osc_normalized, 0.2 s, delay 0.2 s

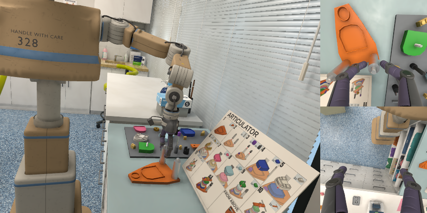R 285 -196 424, 0 0 -100, 0 100 0, 126, tips 0 -74 146, 0 74 147. L 366 450 69, 0 0 -100, -100 5 0, 31, tips 0 24 146, 0 -24 146. Base. Camera 1106 102 509, -88 36 -30, 33 93 15

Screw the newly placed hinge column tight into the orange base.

[0.000, 0.000, 0.000, 0.000, 0.000, 0.000, -1.00, 0.000, 0.000, 0.000, 0.000, 0.000, 0.000, 0.000, 0.002, 0.001, -0.002, 0.002, 0.341, 0.51, 0.000, 0.000, 0.000, 0.000, 0.000, 0.000, 0.000, 0.000, 0.000]
